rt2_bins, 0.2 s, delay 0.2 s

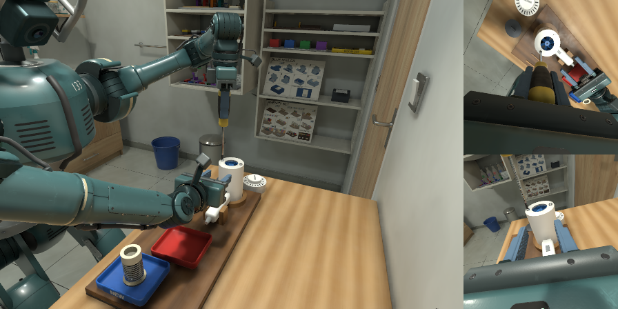R 439 158 153, -1 99 -17, 100 1 -1, 46. L 408 258 294, -1 -1 -100, 49 -87 0, 29. Base. Camera 691 -402 508, -32 84 -43, 93 37 3

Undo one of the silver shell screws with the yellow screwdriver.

0 128 128 128 128 128 128 148 128 128 128 129 129 213 213 128 128 128
